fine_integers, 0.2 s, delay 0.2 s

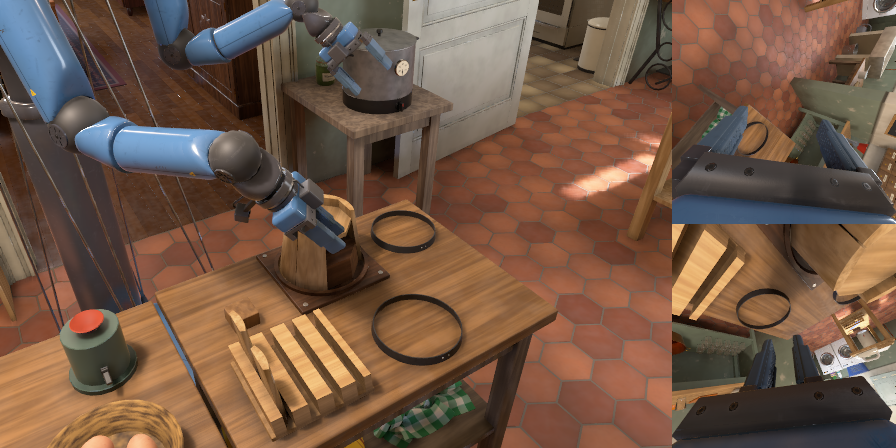R 632 -213 194, 57 32 -76, -33 93 15, 26. L 558 303 282, 70 12 -71, 72 -5 70, 94. Base. Camera 864 -917 743, -25 78 -58, 95 30 -1
63215,-21292,19384,-3505,24344,3344,2561,55754,30283,28172,18041,18092,8659,9400,0,0,0

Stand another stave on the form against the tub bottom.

65672,-28978,19305,-1140,24409,2441,2561,55782,30275,28154,18044,18097,8660,9400,-2,5,-2
